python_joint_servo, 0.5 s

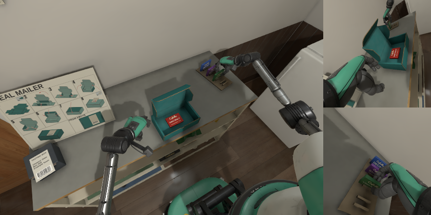R joints 57 37 -22 57 52 -60 -17, 688 -397 863, 8 0 -100, 98 18 8, 22, tips 15 27 125, 24 63 126, 6 65 125, -10 40 66, -21 39 59. L joints 36 58 -23 113 80 -63 -16, 508 202 934, 11 -13 -99, -65 74 -17, 47, tips 14 -16 124, 23 -78 126, 6 -78 125, -10 -40 66, -22 -39 60. Torso joints 232. Base. Camera 222 260 1578, 47 -25 -85, -46 -89 0
right.servo_j([0.993, 0.644, -0.380, 1.003, 0.902, -1.055, -0.291])
right.gripper.move(0.022)
right.move_thumb(0.015, 0.027, 0.125)
right.move_index(0.024, 0.063, 0.126)
right.move_middle(0.006, 0.065, 0.125)
right.move_ring(-0.010, 0.040, 0.066)
right.move_little(-0.021, 0.039, 0.059)
left.servo_j([0.629, 1.020, -0.399, 1.971, 1.395, -1.099, -0.284])
left.gripper.move(0.047)
left.move_thumb(0.014, -0.016, 0.124)
left.move_index(0.023, -0.078, 0.126)
left.move_middle(0.006, -0.078, 0.125)
left.move_ring(-0.010, -0.040, 0.066)
left.move_little(-0.022, -0.039, 0.060)
torso.move(0.232)
base.move(0.000, 0.000, 0.000)

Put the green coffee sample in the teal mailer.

right.servo_j([0.993, 0.644, -0.380, 1.004, 0.902, -1.056, -0.290])
right.gripper.move(0.004)
right.move_thumb(0.015, 0.035, 0.125)
right.move_index(0.024, 0.054, 0.126)
right.move_middle(0.006, 0.055, 0.125)
left.move_thumb(0.015, -0.015, 0.125)
left.move_index(0.024, -0.078, 0.126)
left.move_middle(0.006, -0.077, 0.125)
left.move_ring(-0.010, -0.040, 0.065)
left.move_little(-0.021, -0.039, 0.060)
